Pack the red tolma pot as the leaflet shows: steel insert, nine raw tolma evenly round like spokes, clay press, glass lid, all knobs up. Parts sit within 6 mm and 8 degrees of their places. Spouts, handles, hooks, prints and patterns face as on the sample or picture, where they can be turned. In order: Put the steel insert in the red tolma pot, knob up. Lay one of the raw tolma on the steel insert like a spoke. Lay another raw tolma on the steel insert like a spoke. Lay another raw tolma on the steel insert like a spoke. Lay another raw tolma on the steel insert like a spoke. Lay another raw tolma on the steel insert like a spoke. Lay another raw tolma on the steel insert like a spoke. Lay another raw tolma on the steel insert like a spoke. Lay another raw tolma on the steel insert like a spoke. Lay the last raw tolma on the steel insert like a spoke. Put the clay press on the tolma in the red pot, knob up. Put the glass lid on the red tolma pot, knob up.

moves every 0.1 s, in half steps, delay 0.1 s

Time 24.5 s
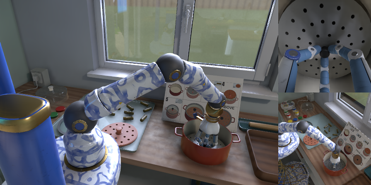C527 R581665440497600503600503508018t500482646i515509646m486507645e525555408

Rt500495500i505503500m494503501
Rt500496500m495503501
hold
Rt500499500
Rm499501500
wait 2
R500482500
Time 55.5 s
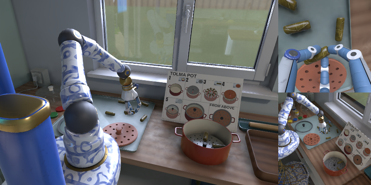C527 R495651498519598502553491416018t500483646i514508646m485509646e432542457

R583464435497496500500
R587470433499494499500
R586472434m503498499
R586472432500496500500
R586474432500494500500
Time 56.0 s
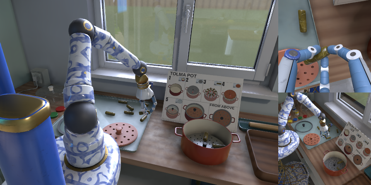C527 R518643480519598502556491418017t500483646i513507646m485509647e447532451

R586476432e556484483
R588480431499496499500
R587482433499494499500
R588486431500494497500
R588490431501496499500
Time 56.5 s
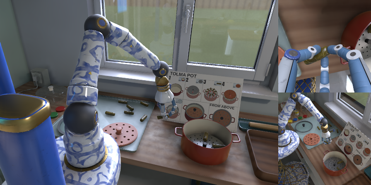C527 R540638462519598503560491421017t500483646i513507646m485509647e464529446

R588494431500496500500
R587498430499496499500
R586504432500496497500
R580506438501496499500
R563506451
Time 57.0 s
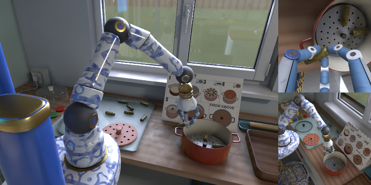C527 R563638444518598504563491423017t500483646i513507646m485509647e483532441

R539504468499498499500
R518500486
hold
R501500499
R500500500
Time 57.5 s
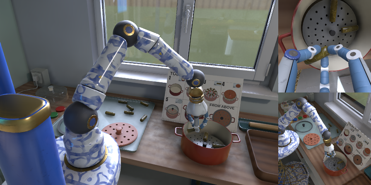C527 R568639439519598503564490424017t500483646i513507646m485509647e488534440

R500502500
R500510500
R500526497
R501548499
R501566499
R500574497e532534512
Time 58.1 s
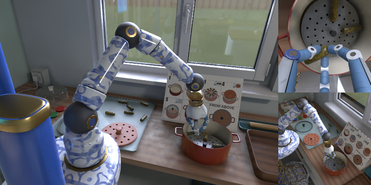C527 R569646439519598503564490424017t500483646i513507646m485509647e492538441

R499572499e530534511
R499558501e526528507
R500540500e519520503
R500526500
R500520500
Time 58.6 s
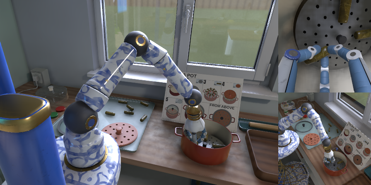C527 R569662439519598503564490424017t500483646i513507646m485509647e498545443

R500512500t500500499i500500499m501500499
Rt500496500i504503500m497502500
Rt500494500i507504500m494503500
Rt500495500i507504500
Rm496502500
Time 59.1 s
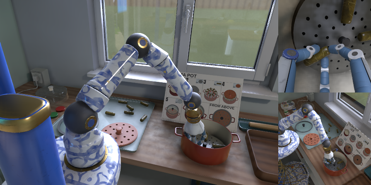C527 R568664439519598503564490424026t500478646i518510646m482511647e499546443

Ri502501500
hold
hold
hold
R500482500
R500460500t500498500i502501500m498501500
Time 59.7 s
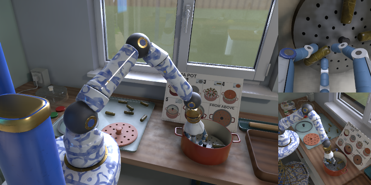C527 R568664439519598503564490424032t500476646i521512646m479512647e498545443

R499428499
R497406503501500501500
R485398516500500503500
R471408536500500506500
R449438559500502508500
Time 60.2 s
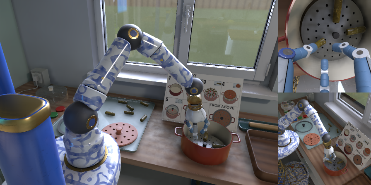C527 R566642442518598504564491424036t500474646i522513646m477513647e486534441

R433470577500502508500
R425494586500500508500
R424504588500500508500e446502530
R425510586502502507500
R424514588502502507500
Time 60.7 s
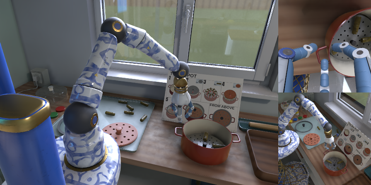C527 R549637462512599504564496423036t500474646i523513646m477513647e472532447

R424516585503500508500
R424520585502500510500
R427522585500500508500
R427524585502502507500
R427524585503502508500
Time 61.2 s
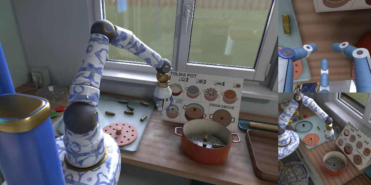C527 R529642485505600505563501422036t500474646i523513646m477513647e462536454

R425524583503500508500
R427524585503500508500e468532530
R427524585502500507500e469534531
R427524585502502507500e475536528
R427524582503502508500e477536525
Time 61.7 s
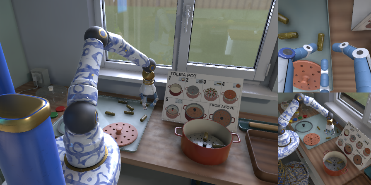C527 R509649508499600506562506422036t500474646i523513646m477513647e454545462

R428524580503500508500
R432524576502500507500
R448518558
R465510539
R483504519
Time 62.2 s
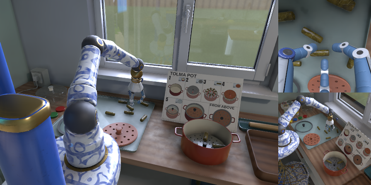C527 R493654527494600507561509421036t500474646i523513646m477513647e449554468

R495502506501500501500
hold
hold
hold
hold
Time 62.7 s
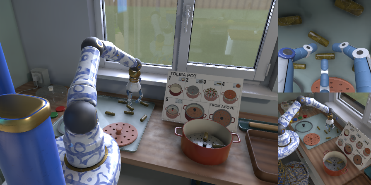C527 R491655528494599508561510421036t500474646i523513646m477513647e449554468

R491508510
R480516522
R469526534500502500500
R465534536
R476538527
R491534513
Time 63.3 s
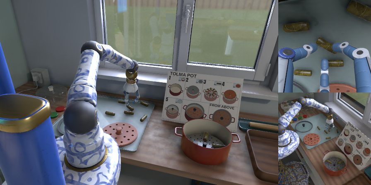C527 R485661535494599508560510421036t500474646i523513646m477513647e448562472

R500530506
R502524504
R501514501
R500504500
hold
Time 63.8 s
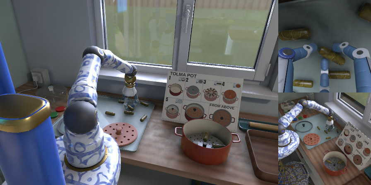C527 R485667537494599508560510421036t500474646i523513646m477513647e449566473

R500500500t500502500i498499500m503499500
Rt500508500i493496500m507496500
Rt500501500i498499500m502499500
Rt500502500i497498499m503498499
Rt500503500i497499500m503498500
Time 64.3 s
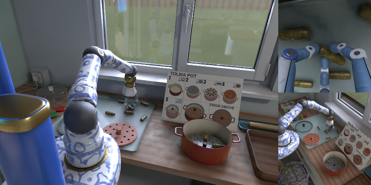C527 R485667537494599508560510421028t500478646i519511646m481511647e449566473

Ri496498500m504497500
Rt500504500
Rt500501500i499500500m501499500
Rt500502499i497498499m504498498
Rt500502499
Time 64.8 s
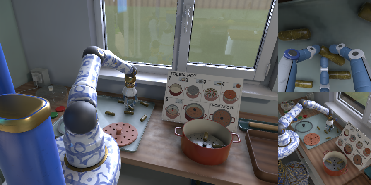C527 R485667537494599508560510421022t500482646i516510647m484509647e449566473

hold
hold
R500482497
R501462493
R509436481500496500500
